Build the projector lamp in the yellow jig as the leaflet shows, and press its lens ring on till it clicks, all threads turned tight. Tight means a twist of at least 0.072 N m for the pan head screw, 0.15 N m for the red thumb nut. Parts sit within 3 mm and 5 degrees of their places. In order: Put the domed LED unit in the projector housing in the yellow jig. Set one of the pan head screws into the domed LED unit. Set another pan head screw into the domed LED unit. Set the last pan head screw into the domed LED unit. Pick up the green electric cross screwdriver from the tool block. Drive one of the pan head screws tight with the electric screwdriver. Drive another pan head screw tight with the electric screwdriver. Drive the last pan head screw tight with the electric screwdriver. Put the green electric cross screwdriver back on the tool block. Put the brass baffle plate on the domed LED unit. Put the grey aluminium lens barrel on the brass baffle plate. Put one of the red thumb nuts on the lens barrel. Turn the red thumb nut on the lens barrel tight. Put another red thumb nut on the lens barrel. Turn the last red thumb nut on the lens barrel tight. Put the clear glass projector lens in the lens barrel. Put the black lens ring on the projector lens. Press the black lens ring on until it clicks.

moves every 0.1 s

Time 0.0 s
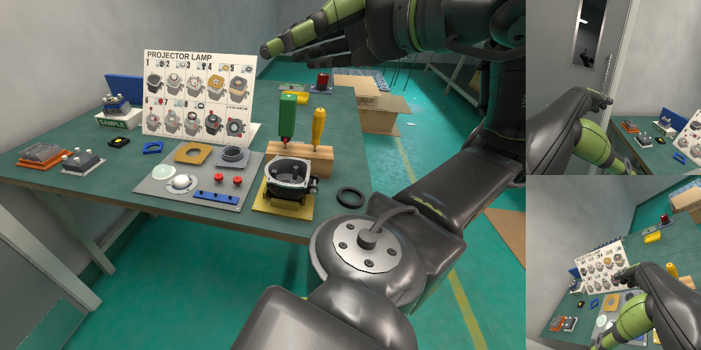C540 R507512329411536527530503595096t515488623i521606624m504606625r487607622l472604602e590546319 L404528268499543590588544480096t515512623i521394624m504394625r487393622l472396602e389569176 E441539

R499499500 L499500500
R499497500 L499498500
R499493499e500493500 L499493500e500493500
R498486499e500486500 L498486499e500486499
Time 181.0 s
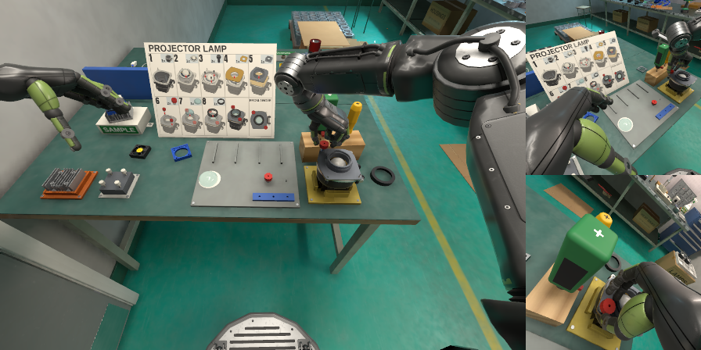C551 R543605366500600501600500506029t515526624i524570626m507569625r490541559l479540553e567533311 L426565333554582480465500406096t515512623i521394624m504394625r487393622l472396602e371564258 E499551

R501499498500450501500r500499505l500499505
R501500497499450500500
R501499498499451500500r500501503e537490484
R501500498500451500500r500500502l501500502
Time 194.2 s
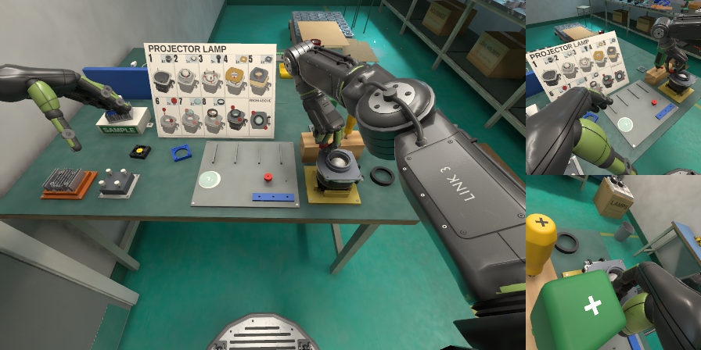C551 R542607366499600501565501424019t515531624i524565626m506564625r490543556l478542551e547550314 L426566333554582480465500406096t515512623i521394624m504394625r487393622l472396602e371564258 E499551

R502498499500496500500t500498499i500502499m500502499
R502497498500489500500t500496500i500504500m500504500
R503496498501478500500i500503500m500503500
R503496498501467500500
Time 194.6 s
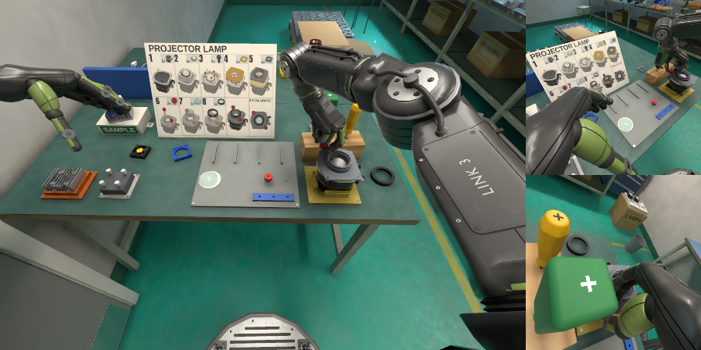C551 R543606366500600501581501441026t515527624i524569625m506567625r490543556l478542551e552545314 L426566333554582480465500406096t515512623i521394624m504394625r487393622l472396602e371564257 E499551

R502497498500459500500t500498500m500502500r500498504l500499504e525471496
R501499498500454500500t500498500r500499504l500499503
R501499498500451500500r500498507l501498506e533480493
R501499498500449500500l500500503
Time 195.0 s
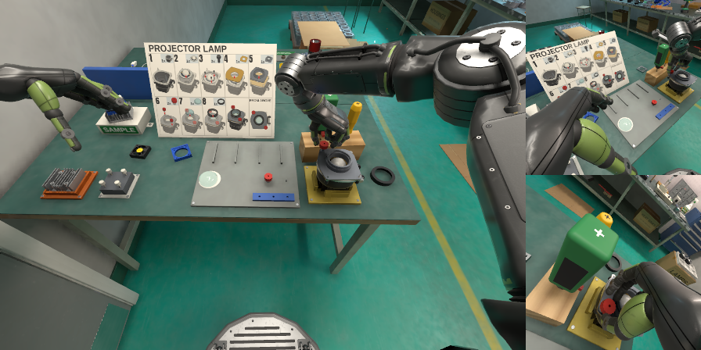C551 R543605366500600501600500507029t515525624i524569625m506569625r490541562l478540556e565533312 L426566333554582480465500406096t515512623i521394624m504394625r487393622l472396602e371564258 E499551

R501499498499450500500t500499500r500500504l500500503
R501499498499450500500r500500502l500500502
R501500497500450500500r500500502e537488485
R501500497500450500500e544499483
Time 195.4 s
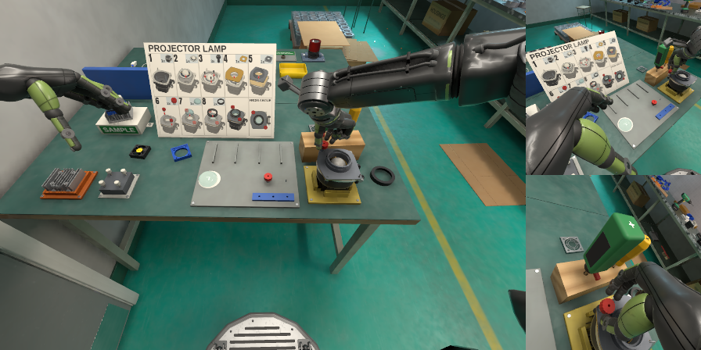C551 R543605366501600501568499573030t515525624i524569625m506569625r490541565l478540558e580527306 L426565333554582480465500406096t515512623i521394624m504394625r487393622l472396602e371564258 E499551

R501500497499450500500r500500502l501500501
R502500498499450501500
R501501499500455501500
R501501500501464501500l500499501e523505486
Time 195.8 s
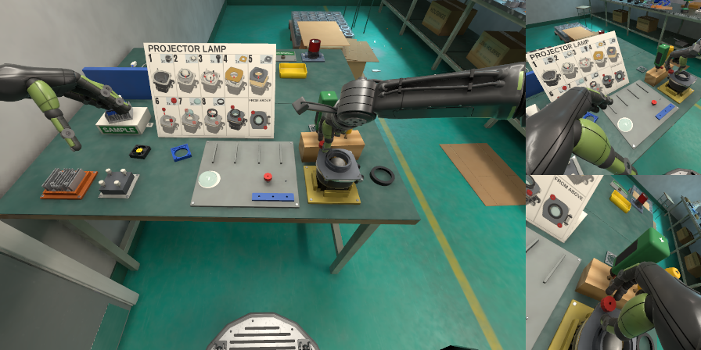C551 R543606366500600501505499600030t515525624i524569625m506569625r490541566l479540559e598530298 L425565333554582480465500406096t515512623i521394624m504394625r487393622l472396602e370564258 E499551

R500501500501477501500
R500499500500490500500
R501499499500498500500
R501499500
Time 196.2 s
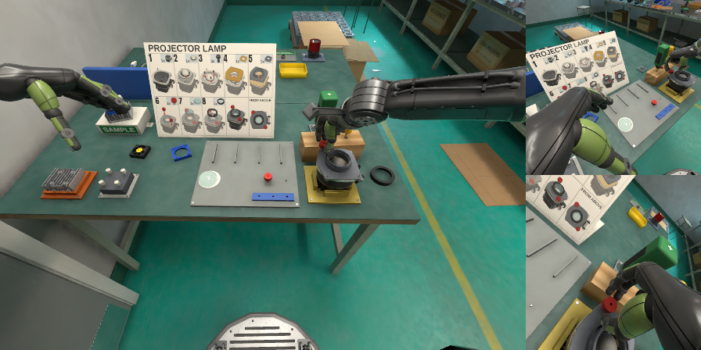C551 R543606366500600502491498600030t515525624i524569625m506569625r490541566l478539560e601530296 L425565333554582480465500406096t515512623i521394624m504394625r487393622l472396602e371564258 E499551

Ri499499500m500499500
R501499499500501500500t500504500i499495500m500495500
R501500499500503500500
R501500499500505500500i500495500m500495500
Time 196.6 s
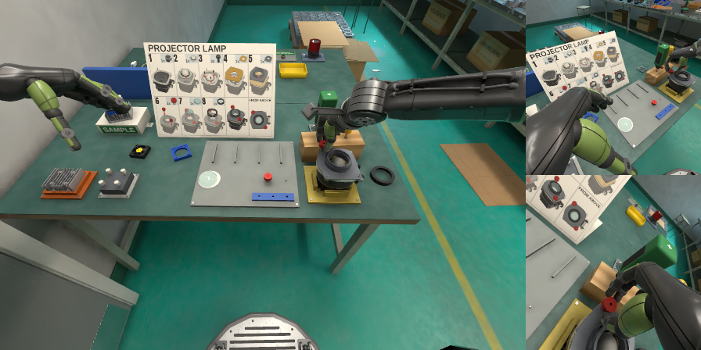C551 R543606366500600502494498600022t515528624i523565625m506565625r490541566l478539560e601530296 L425565333554582480465500406096t515512623i521394624m504394625r487393622l472396602e371564258 E499551

R501500498500507500500t500503500i500499500
R501500498500515500500t501501500i500499500m500499500r500500499
R501500498500525500500t501505499i500497499m500497499r500500498l500501498
R501500498500536500500t501508498i499495499m500495498r500500497l501500497e473496516
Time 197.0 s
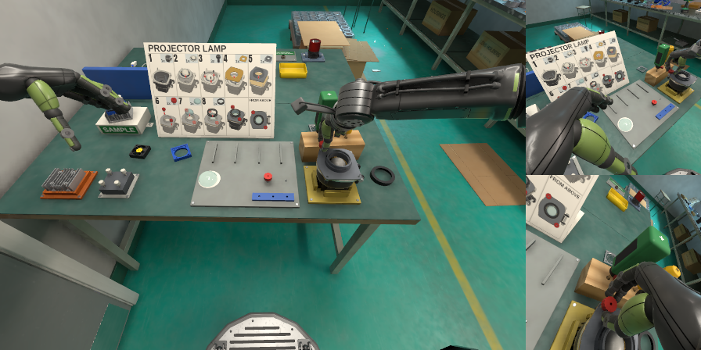C551 R543606366500600501522499598020t515530624i524565625m506564625r490541565l478539559e597531299 L425565333554582480465500406096t515512623i521394624m504394625r487393622l472396602e371564258 E499551

R500499499500546500500t501508498r500500497l501501497
R500499500500551500500t501506498r500500497l501501497
R500499500500553500500t501505499m500497499r500500497e457506520
R501499500500553500500t502506498r500500497l500500498
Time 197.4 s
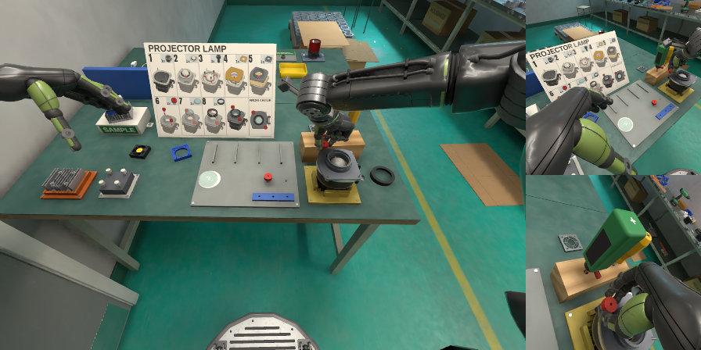C551 R543607366500600501583500556019t514530624i523564625m506563625r490541561l479540555e582531307 L426566333554582480465500406096t515512623i521394624m504394625r487393622l472396602e371564258 E499551

R501498500501553500500t502508498m500497498r500500497l500500498
R501499500501553500500l500500498e460518513
R501499500500553500500t502510498i499494498m500495498r500501497l500501498
R500498500500551500500m500495499l500501498
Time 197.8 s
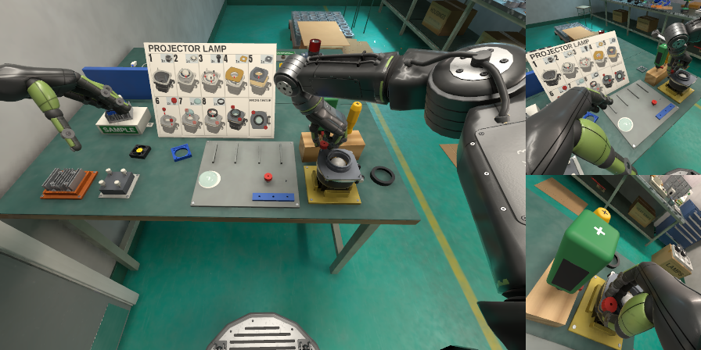C551 R543607366499600501598501481018t514531624i523564625m506563625r490541558l479541553e565538313 L426565333554582480465500406096t515512623i521394624m504394625r487393622l472396602e371564258 E499551

R501498500500549500500r500501498
R501498499500543500500
R501499499500532500500m500494498r499501499l500501499
R501500498500523500500
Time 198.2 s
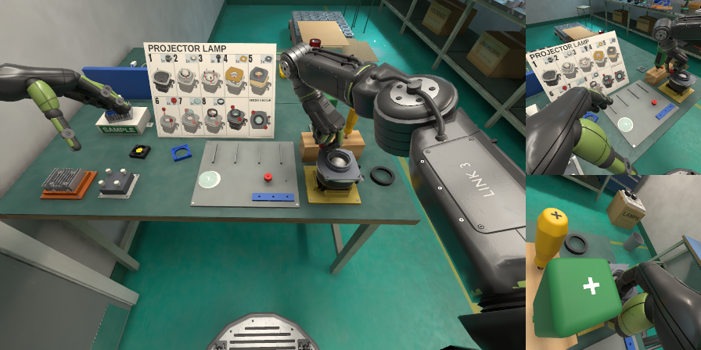C551 R543607366499600500572501431018t514531624i524564625m506563625r490542557l478542551e552548314 L426565333554582480465500406096t515512623i521394624m504394625r487393622l472396602e371564257 E499551

R501499498500517500500
R501498499501509500500
hold
hold
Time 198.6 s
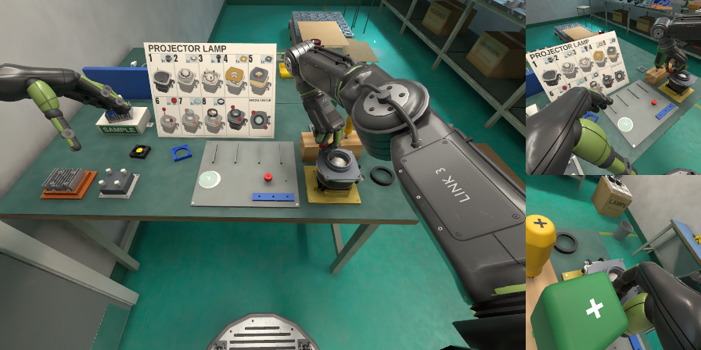C551 R543607367499600501564501423018t515531624i524564625m506563625r490542556l478542551e546550314 L426565333554582480465500406096t515512623i521394624m504394625r487393622l472396602e371564258 E499551

Rt501506499i500495499m500497499
R501498498500498500500t500501500i500499500m500499500
R502497498500492500500t500498500i500502500m500501500
R502496499500484500500t500496500i499504500m500503500
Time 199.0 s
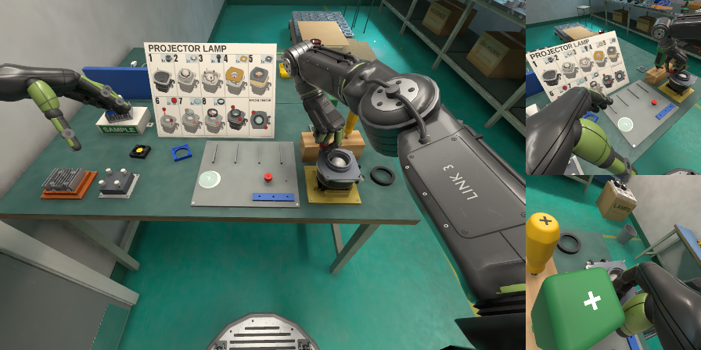C551 R543606366499600501570501429021t515529624i524566626m506564626r490542556l478542551e548548314 L426565333554582480465500406096t515512623i521394624m504394625r487393622l472396602e371564258 E499551

R502496498500473500500t500496500i499504500m500504500
R502496498501464500500i500503500e524470498
R502498498500456501500i500501500m500503500r500499501l500499501e525467495
R502499498500452500500t500499500r500499504l500500503e531476494
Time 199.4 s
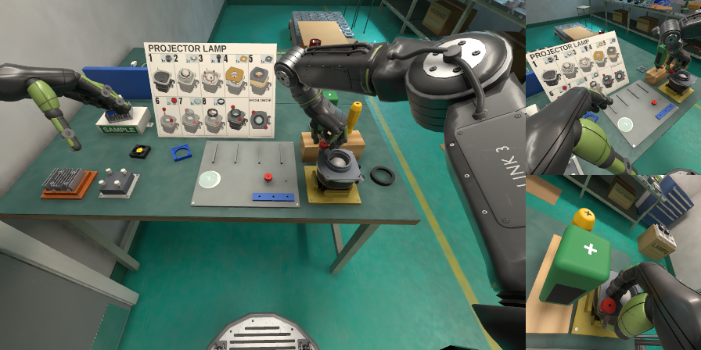C551 R543605366500600501597501477028t515526624i524569626m506569626r490542557l478542551e558536313 L426565333554582480465500406096t515512623i521394624m504394625r487393622l472396602e371564258 E499551

R501499498500450500500t500499500l500499504
R501499498500450500500r500499507l501498506
R501500497500450500500t500499500
R501500497499450500500r500499505l500499502
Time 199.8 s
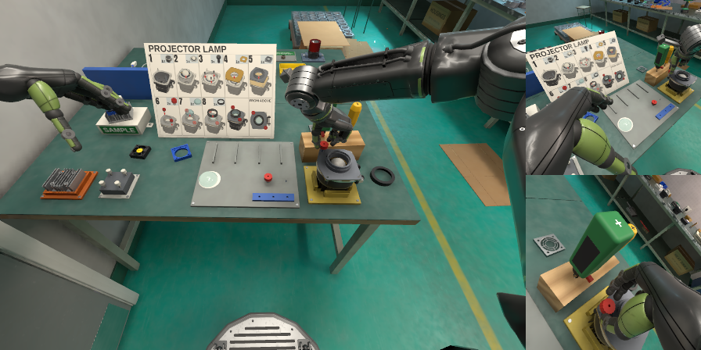C551 R543606366500600501587500550029t515525624i523569626m506569626r490540564l478540558e574529309 L426566333554582480465500406096t515512623i521394624m504394625r487393622l472396602e371564258 E499551

R501499498499450500500r500500502l500500502e543499485
R501499498500450500500
R501500498500450500500
R501501498499451500500l501499501
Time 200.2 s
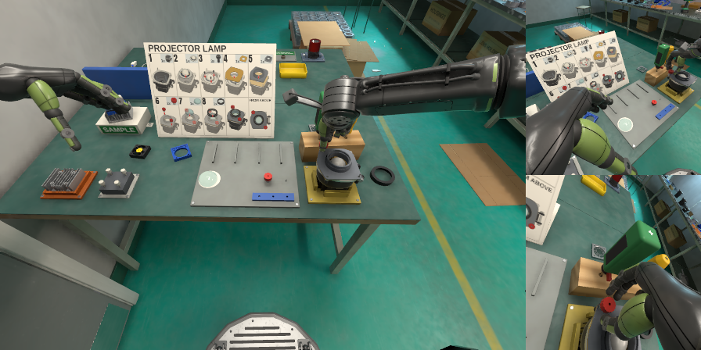C551 R543606366501600501530499596030t515525624i523569626m506569626r490540566l478540559e592528302 L426565333554582480465500406096t515512623i521394624m504394625r487393622l472396602e371564258 E499551

R501501499500459501500e532513484
R501501501501470501500
R502501501501484501500
hold
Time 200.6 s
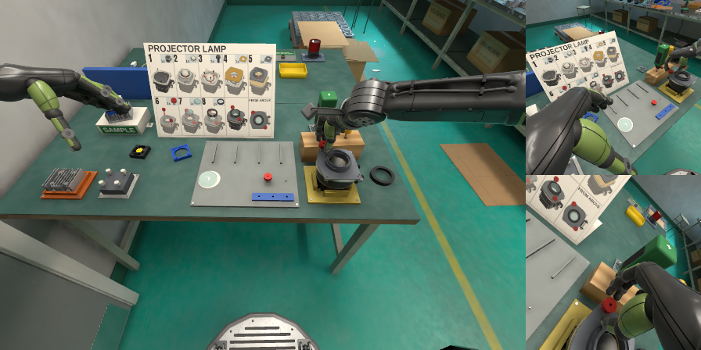C551 R543606366500600502492498600030t515525624i523569626m506569626r490540566l479539560e602532296 L425565333554582480465500406096t515512623i521394624m504394625r487393622l472396602e370564258 E499551

hold
R501499499500500500500
hold
hold
R501499499500501500500t500504500i500494500m500494499
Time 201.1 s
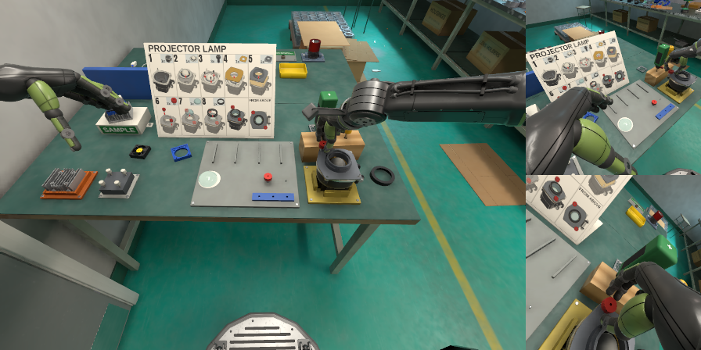C551 R543606366500600502492498600029t515525624i523569626m506569626r490540566l479539560e602532296 L425565333554582480465500406096t515512623i521394624m504394625r487393622l472396602e371564258 E499551

R501499499500502500500
R501500498500505500500t500504501
R501500498499509500500t500501500m500499500
R500500498499519500500t501504499i500497499m500498499r500500499l500500499
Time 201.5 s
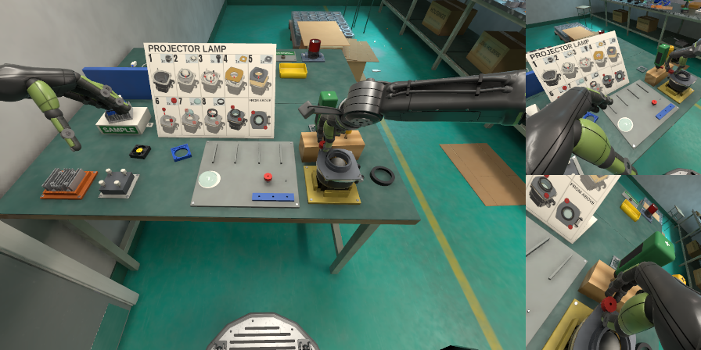C551 R543606366500600501503499600021t515529625i524565626m506565625r490540566l479539560e601532297 L425565333554582480465500406096t515512623i521394624m504394625r487393622l472396602e371564258 E499551

R500500498500530500500t501508497i499495498m500496498r500500497l501500497
R501500499500540500500t501509497i499494498e470498518
R501499499500548500500m500495499r500500497l501501497
R500499499501552500500m500496499r500500497l501500497
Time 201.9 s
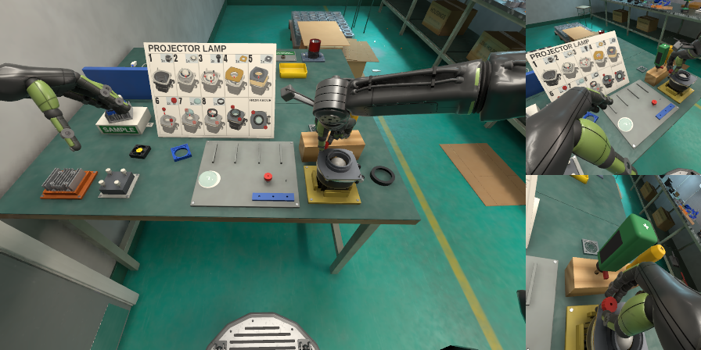C551 R543607366500600501561500579018t515531623i524564625m506564625r490540562l479539556e590532304 L425565333554582480465500406096t515512623i521394624m504394625r487393622l472396602e371564258 E499551

R500499500501553500500e456507520
R501499500500553500500r500500497l500500498
R501498500500553500500r500501497l500500498
R500498500500553500500e460519512
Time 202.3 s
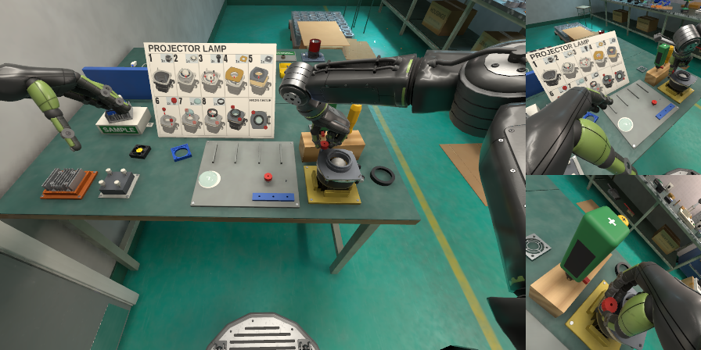C551 R543607366499600501599501512018t514530623i524563625m506564625r490540559l479539553e573537311 L426565333554582480465500406096t515512623i521394624m504394625r487393622l472396602e371564258 E499551

R500498500500552500500r500501498l500501498
R500499499500550500500
R501499499500548500500
R501498499500539500500r500501499l500501499e465517502
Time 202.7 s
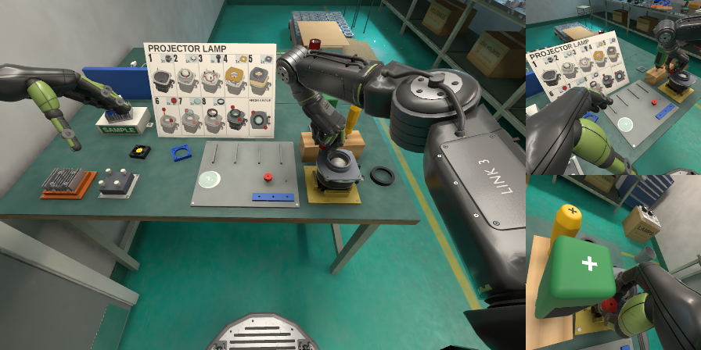C551 R543607366499600500582501443018t515531623i524563625m506564625r490541557l479540552e557546314 L426566333554582480465500406096t515512623i521394624m504394625r487393622l472396602e371564257 E499551

R501499499500527500500
R501499498500521500500
R501498498501514500500r499501499l500501499
R501498499501506500500
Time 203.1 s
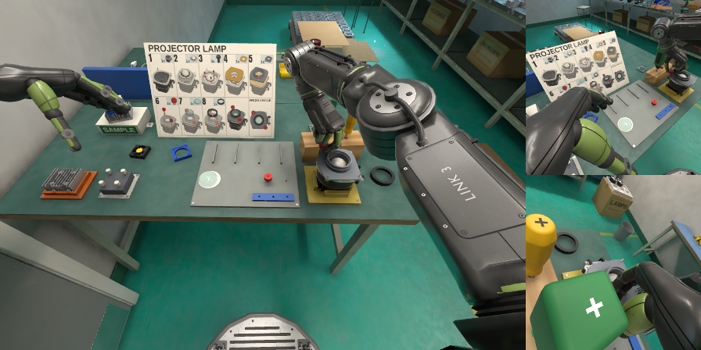C551 R543607366499600501564501423018t515531623i524564625m506564625r490542556l478542551e547550314 L426566333554582480465500406096t515512623i521394624m504394625r487393622l472396602e371564257 E499551

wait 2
Rr500501500
Rt500503499i500498499m500498499
R501498499500497500500t500499500i500501500m500501500r500499500
R501497499500491500500t500497500i500502500m500502500r500499500
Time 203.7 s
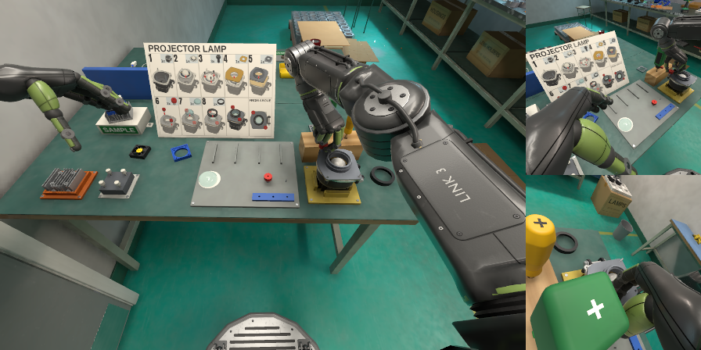C551 R542607366499600500564501423020t515530623i524565625m506565625r490543556l478542550e545550314 L426566333554582480465500406096t515512623i521394624m504394625r487393622l472396602e371564257 E499551

R502496498500483500500t500496500i500503500m500503500
R503495498501473500500t500497500
R503496498501464500500e525471499
R503498499500456500500t500499500i500502500m500502500r500499502l500500503e525469495
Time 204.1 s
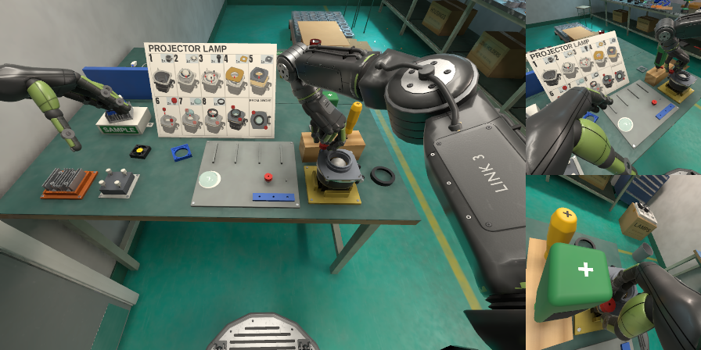C551 R543606366500600501588501452026t515527623i524568625m506567625r490542556l478542550e556540313 L426565333554582480465500406096t515512623i521394624m504394625r487393622l472396602e371564257 E499551

R502499498499451500500t500498501r500499506l500499503
R501499498500450501500r500499505l501498506e535482493
R501499498500450501500t500498501l501499503
R501499498500450500500r500500502l501498504
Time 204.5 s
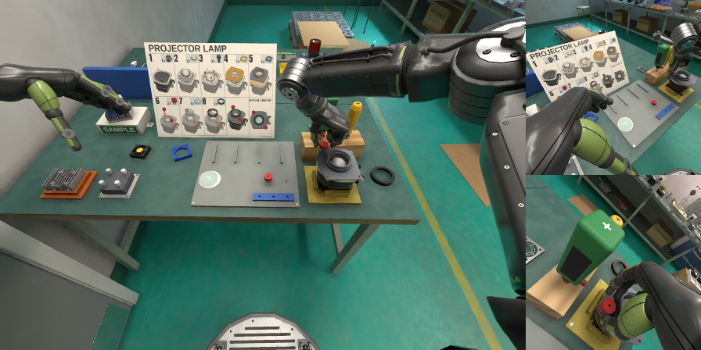C551 R543605366500600501597500524029t515525624i524569625m506569625r490541561l478540556e570531310 L426565333554582480465500406096t515512623i521394624m504394625r487393622l472396602e371564258 E499551

R501499498500450500500r500500502l501499503
R501500498500450500500r500500502
R501500498500450500500r500500502l500500502
R501501497499450500500r500500502
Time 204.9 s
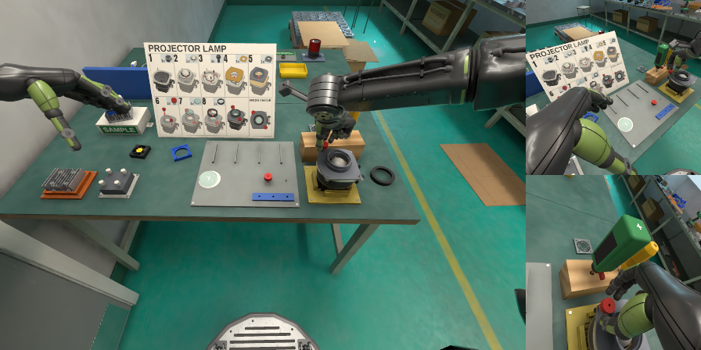C551 R543606366500600501555499584030t515524625i524569625m506569625r490541564l479539559e587528304 L426565333554582480465500406096t515512623i521394624m504394625r487393622l472396602e371564258 E499551

R502500498499451500500r500500502
R502501500500459501500
R501501501501470501500
R501501501501484501500
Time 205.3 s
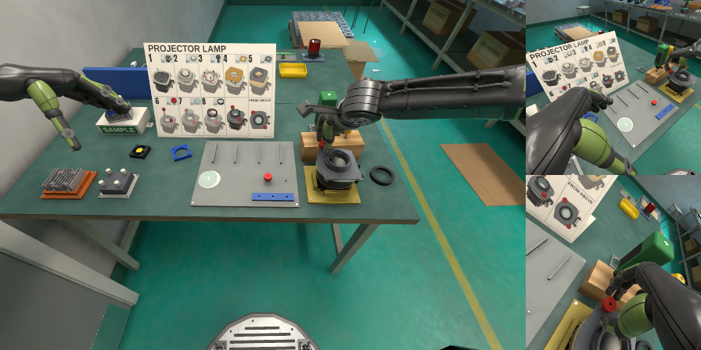C551 R543606366500600501497499600030t515524625i524569625m506569625r490541566l478539559e600530297 L425565333554582480465500406096t515512623i521394624m504394625r487393622l472396602e370564258 E499551

hold
R501499499
R501499499500500500500
hold
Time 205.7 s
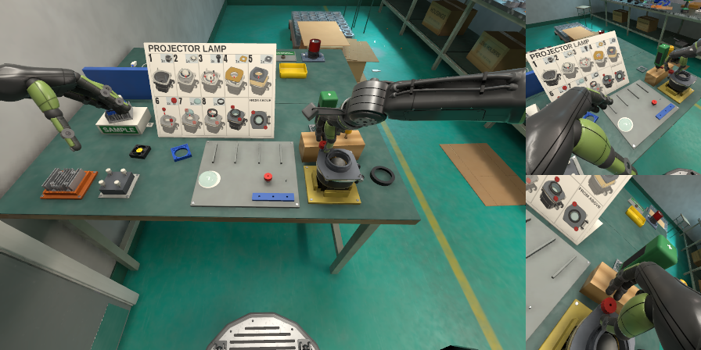C551 R543606366500600502492498600030t515524625i524569625m506569625r490541566l478539559e601531296 L425565333554582480465500406096t515512623i521394624m504394625r487393622l472396602e371564258 E499551

R501499499
Rt500506500i499495500m500496500
R501499499500501500500
R501500498499502500500i500495500m500496500
R501500498500505500500t500502499i500499500m500499500
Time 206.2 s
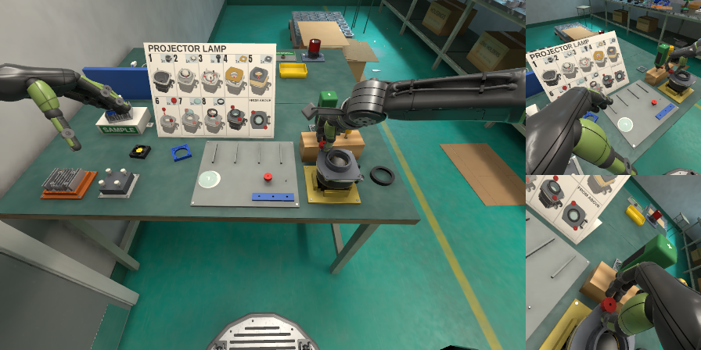C551 R543606366500600501494499600022t515529625i524565625m506565625r490541566l478539559e601531296 L425565333554582480465500406096t515512623i521394624m504394625r487393622l472396602e371564258 E499551

R501500498500509500500t501506498i500498499m500498499r500500499l500500499
R500500498500519500500t501510497i499496498m500497498r500500497l501500497
R500500498500529500500i499495498m500496498e479496513
R500499499500540500500i499494499r500500497
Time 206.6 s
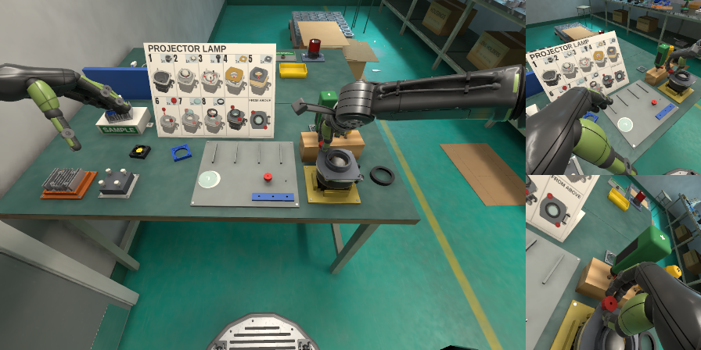C551 R543607366500600501521499598019t514531623i524565625m506565624r490541563l479539557e596530299 L425565333554582480465500406096t515512623i521394624m504394625r487393622l472396602e370564258 E499551

R500499500500549500500t502508498r500500497l501501497e461499521
R500499500500552500500
R501498500501553500500t503509498m500496499r500500497e457507519
R501499500500553500500r500501497l500500498
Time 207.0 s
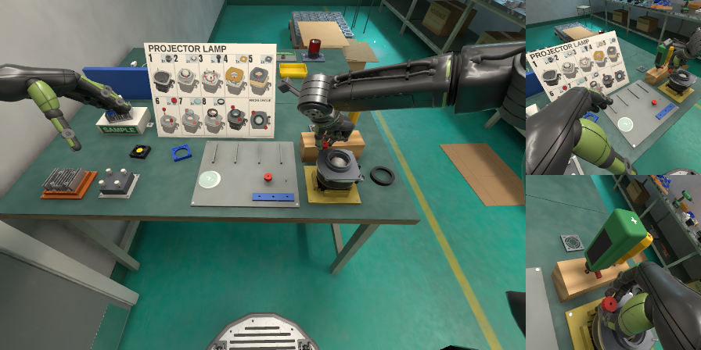C551 R543607366499600501582500558019t514531624i524564625m507564624r490541560l479540554e580532308 L426566333554582480465500406096t515512623i521394624m504394625r487393622l472396602e371564258 E499551

R501499500500553500500
R501499500500553500500r500501497l500500498e459519513
R501499500500553500500
R501499500500551500500
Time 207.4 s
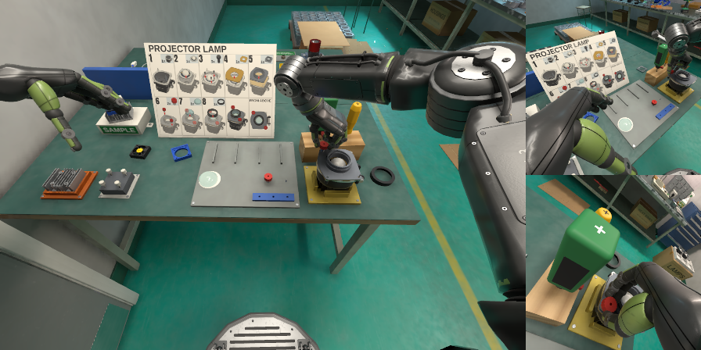C551 R543607366499600501598501483018t514531624i524564625m507564624r490541557l479540552e564540313 L426566333554582480465500406096t515512623i521394624m504394625r487393622l472396602e371564258 E499551

R501499500500548500500r500501499l500501499
R501498499500538500500
R501499499500527500500
R502500498500520500500
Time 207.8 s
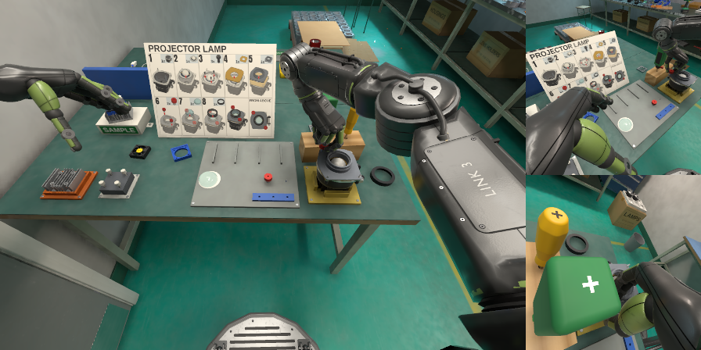C551 R543607366499600500573501432018t515531624i524564625m507564625r490542556l478541551e551549314 L426566333554582480465500406096t515512623i521394624m504394625r487393622l472396602e371564257 E499551

R501499498500514500500
R501498499501507500500
hold
hold
